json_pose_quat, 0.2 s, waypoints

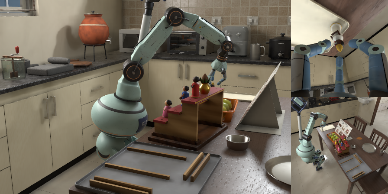R 387 282 855, -29 24 -93, -95 2 30, 44, tips 0 -29 147, 27 15 146, -26 15 147. Base. Camera 709 -1805 1261, -34 91 -24, 94 34 -1
{"arm": {"position": [0.387, 0.282, 0.855], "rotation": [0.024, 0.673, -0.714, -0.190], "gripper": 0.044, "thumb": [0.000, -0.029, 0.147], "index": [0.027, 0.015, 0.146], "middle": [-0.026, 0.015, 0.147]}, "base": [0.000, 0.000, 0.000]}

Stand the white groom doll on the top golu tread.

{"arm": {"position": [0.384, 0.286, 0.839], "rotation": [0.023, 0.673, -0.714, -0.190], "gripper": 0.035, "thumb": [0.000, -0.023, 0.147], "index": [0.023, 0.013, 0.146], "middle": [-0.021, 0.012, 0.147]}}
